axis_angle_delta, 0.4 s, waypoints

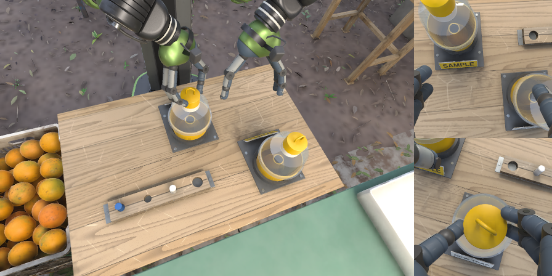R 463 165 172, 38 29 -88, 70 -71 6, 40, tips 0 -27 143, 12 29 146, -12 30 147. L 461 313 205, 40 9 -91, 24 -97 0, 120, tips 0 69 146, 12 -68 147, -12 -68 147. Camera 806 189 635, -44 4 -90, -5 100 7

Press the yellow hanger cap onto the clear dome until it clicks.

right position: -0.1 -0.1 -1.9; rotation: -0.56 0.83 0.05 0.6; gripper: 2.5; thumb: 0.0 4.0 -2.1; index: 0.0 -3.6 -1.5; middle: 0.0 -3.7 -1.4
left position: 0.0 0.0 0.0; rotation: -0.42 0.91 0.01 0.1; gripper: 12.1; thumb: 0.0 0.1 0.0; index: 0.0 0.0 0.0; middle: 0.0 0.0 0.0
